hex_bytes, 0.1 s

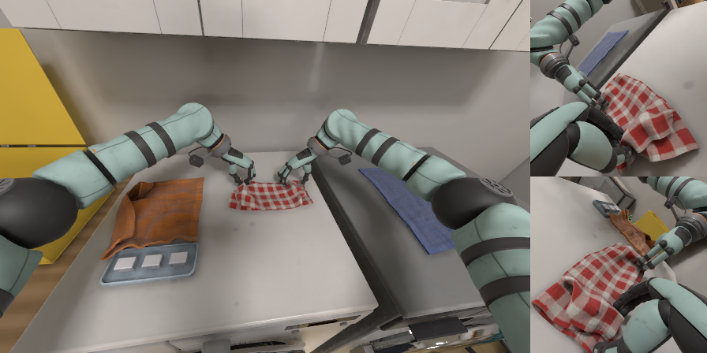R 106 363 418, 0 100 0, -99 0 -13, 47, tips 13 10 104, 18 69 105, 3 69 105. L -53 347 389, -1 100 0, -99 -1 -13, 1, tips 12 -34 103, 17 -48 105, 4 -47 104. Base. Head -8 22. Camera 473, 3 63 77, 100 -4 0

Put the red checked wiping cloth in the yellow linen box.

8037FD8258008008006A4800800800800800800800800800800800800800800800FFF800800800800800800800800800800800800800800
